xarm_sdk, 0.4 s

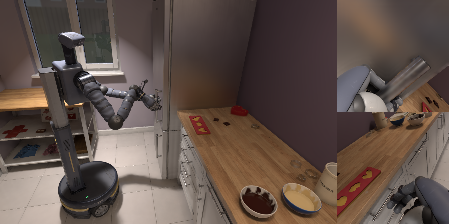R 498 -448 145, 76 -11 -64, -21 -97 -9, 64, tips 16 -12 123, 21 68 125, 4 68 125, -12 50 119, -25 51 105. L 656 -247 82, 23 -96 -14, -97 -23 0, 0, tips 15 -48 121, 22 -49 125, 5 -44 122, -11 -41 119, -27 -53 109. Base. Camera -293 -1495 764, 58 68 -45, 77 -64 2
right.set_servo_cartesian([498.4, -448.3, 144.7, -172.3, -49.6, -18.0])
right.set_gripper_position(570)
right.move_thumb(15.5, -11.7, 123.1)
right.move_index(20.7, 67.7, 125.5)
right.move_middle(3.7, 67.8, 125.5)
right.move_ring(-11.7, 50.0, 118.5)
right.move_little(-24.8, 50.5, 105.4)
left.set_servo_cartesian([656.5, -247.0, 81.7, -179.3, -82.2, -77.1])
left.set_gripper_position(0)
left.move_thumb(14.9, -48.3, 120.8)
left.move_index(22.2, -49.5, 125.4)
left.move_middle(4.9, -44.4, 122.2)
left.move_ring(-10.9, -41.0, 118.5)
left.move_little(-27.2, -52.6, 108.8)
base.move(0.0, 0.0, 0.0)

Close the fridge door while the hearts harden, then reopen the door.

right.set_servo_cartesian([497.1, -447.2, 146.0, -172.4, -49.7, -18.0])
right.move_thumb(15.6, -11.3, 123.5)
right.move_index(20.7, 67.5, 125.4)
right.move_middle(3.9, 67.4, 125.0)
right.move_ring(-11.7, 50.5, 118.6)
right.move_little(-24.0, 50.3, 105.9)
left.set_servo_cartesian([654.4, -243.4, 82.2, -180.5, -82.1, -75.5])
left.move_thumb(23.9, -87.3, 89.8)
left.move_index(17.2, -19.0, 106.5)
left.move_middle(5.0, -35.0, 116.9)
left.move_little(-26.5, -50.1, 108.0)
base.move(-0.1, 0.0, 0.0)
